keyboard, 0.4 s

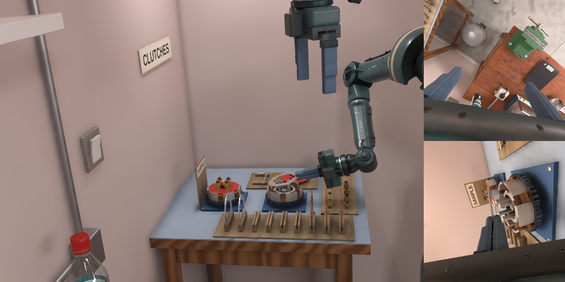R 220 633 1492, -95 24 22, 23 97 -5, 1. L 159 186 851, 0 100 0, 18 0 -98, 110. Base. Camera 724, -3 31 95, 100 9 0

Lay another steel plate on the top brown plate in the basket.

R> a1 f21 s1 j1 z10
